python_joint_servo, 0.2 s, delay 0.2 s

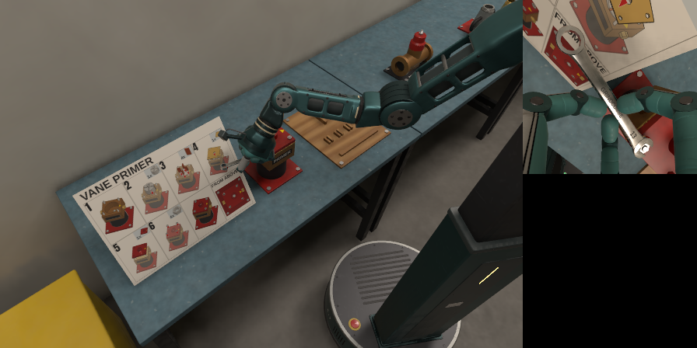R joints -73 31 66 30 -68 98, 223 546 158, 26 24 -94, 79 -61 6, 12, tips 0 -13 135, 15 9 137, -12 7 135. Torso joints 832. Base. Camera -452 591 950, 62 -8 -78, -15 -99 -2
arm.servo_j([-1.270, 0.534, 1.151, 0.524, -1.189, 1.717])
arm.gripper.move(0.012)
arm.move_thumb(0.000, -0.013, 0.135)
arm.move_index(0.015, 0.009, 0.137)
arm.move_middle(-0.012, 0.007, 0.135)
torso.move(0.832)
base.move(0.000, 0.000, 0.000)

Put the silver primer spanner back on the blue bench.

arm.servo_j([-1.279, 0.550, 1.124, 0.527, -1.181, 1.708])
arm.gripper.move(0.000)
arm.move_thumb(0.000, -0.012, 0.134)
arm.move_index(0.009, 0.006, 0.133)
arm.move_middle(-0.009, 0.005, 0.134)
